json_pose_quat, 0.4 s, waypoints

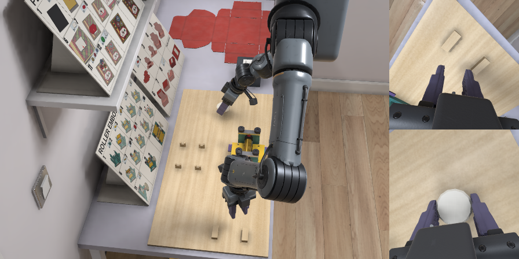R 256 -261 49, 40 -8 -91, -31 -95 -6, 54. L 153 304 117, 0 0 -100, 87 50 0, 32. Base. Camera 109 1310 1498, 12 -70 -71, -99 -14 -3
{"right": {"position": [0.256, -0.261, 0.049], "rotation": [0.006, 0.965, -0.159, 0.210], "gripper": 0.054}, "left": {"position": [0.153, 0.304, 0.117], "rotation": [0.001, 0.501, 0.866, 0.002], "gripper": 0.032}, "base": [0.000, 0.000, 0.000]}

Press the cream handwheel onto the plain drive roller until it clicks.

{"right": {"position": [0.224, -0.238, 0.084], "rotation": [-0.117, 0.949, -0.287, 0.058], "gripper": 0.045}}
